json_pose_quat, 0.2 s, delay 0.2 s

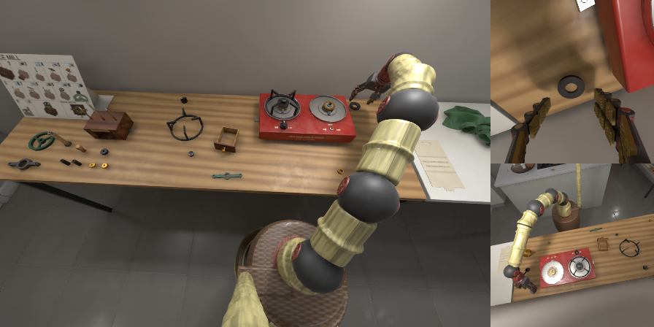R 827 -396 66, 37 -9 -92, 37 93 5, 78. Base. Camera 45 190 736, 47 3 -88, 5 -100 0
{"arm": {"position": [0.827, -0.396, 0.066], "rotation": [0.194, 0.190, 0.962, -0.010], "gripper": 0.078}, "base": [0.000, 0.000, 0.000]}

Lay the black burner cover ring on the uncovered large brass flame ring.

{"arm": {"position": [0.841, -0.400, 0.036]}}
